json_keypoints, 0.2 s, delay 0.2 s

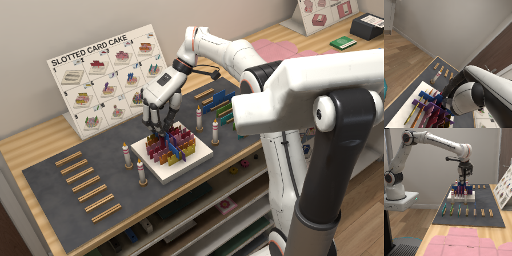R 615 74 131, -2 11 -99, -11 99 12, 0, tips 21 58 176, 33 75 178, 8 76 177, -14 61 79, -31 60 72. Base. Camera -227 401 914, 67 -34 -66, -49 -87 -4
{"arm": {"points": [617.3, 60.5, 250.5, 615.6, 64.2, 130.2, 613.5, 84.0, 132.5], "thumb": [20.9, 58.5, 176.2], "index": [32.9, 75.2, 177.6], "middle": [8.1, 75.9, 177.4], "ring": [-14.0, 61.0, 79.2], "little": [-31.4, 59.7, 72.2]}, "base": [0.0, 0.0, 0.000]}

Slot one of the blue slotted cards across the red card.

{"arm": {"points": [617.3, 60.0, 243.6, 616.0, 63.8, 123.3, 613.9, 83.6, 125.6], "thumb": [24.5, 87.5, 163.6], "index": [29.7, 60.3, 171.3], "middle": [7.4, 61.1, 169.5], "ring": [-14.4, 60.7, 79.6], "little": [-30.8, 59.6, 72.2]}, "base": [0.1, 0.3, 0.000]}
